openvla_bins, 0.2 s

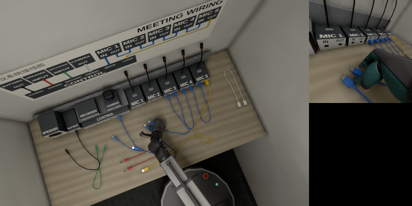R -11 128 1384, -31 2 95, 50 -85 18, 13, tips 15 25 122, 15 70 123, 7 36 87, -8 31 78, -18 32 70. Base. Camera 1404, 0 -18 -98

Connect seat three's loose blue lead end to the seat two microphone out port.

128 128 131 128 128 128 35 128 128 128 128 128 128 128 128 128 128 128 128 128 128 128 128 128 128
